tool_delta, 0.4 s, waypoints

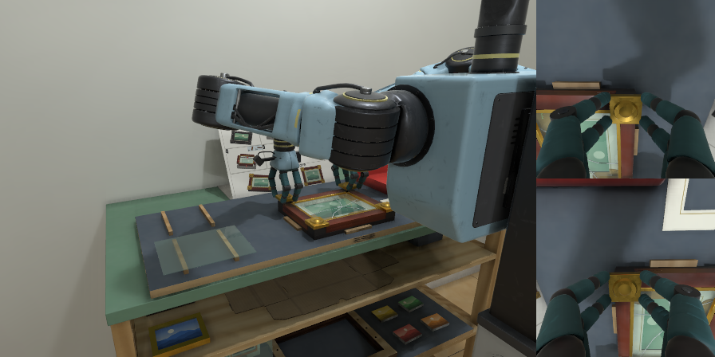R 243 344 1001, 0 100 -1, 41 0 -91, 37, tips 19 -28 130, 19 26 130, -19 26 130, -19 -28 131. L 40 345 911, 0 100 0, -41 0 91, 37, tips 19 27 130, 19 -27 130, -19 -27 130, -19 27 131. Base. Camera 416, -1 31 95, 100 2 0

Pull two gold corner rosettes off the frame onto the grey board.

R498494480500500500486t500514497i500481494m500481494r500524492 L512501481500500500486t500488497i500520494m500520494r500478493 B500500500
